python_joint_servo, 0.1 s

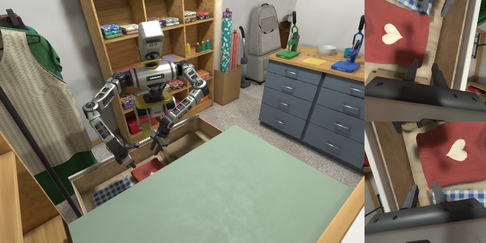R joints 79 41 -92 61 -74 88 -87, 497 -273 715, -27 24 -93, 94 30 -19, 35. L joints 86 3 -109 73 -72 44 -7, 448 -136 714, -3 -50 -87, -93 -30 20, 35. Torso joints 266. Base. Camera 1349 -228 1523, -78 24 -57, 34 94 -7
right.servo_j([1.376, 0.718, -1.613, 1.071, -1.296, 1.531, -1.527])
right.gripper.move(0.035)
left.servo_j([1.497, 0.046, -1.902, 1.277, -1.264, 0.764, -0.130])
left.gripper.move(0.035)
torso.move(0.266)
base.move(0.000, 0.000, 0.000)

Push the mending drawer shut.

right.servo_j([1.420, 0.781, -1.586, 1.192, -1.319, 1.482, -1.482])
right.gripper.move(0.037)
left.servo_j([1.599, 0.065, -1.937, 1.409, -1.357, 0.753, 0.024])
torso.move(0.269)
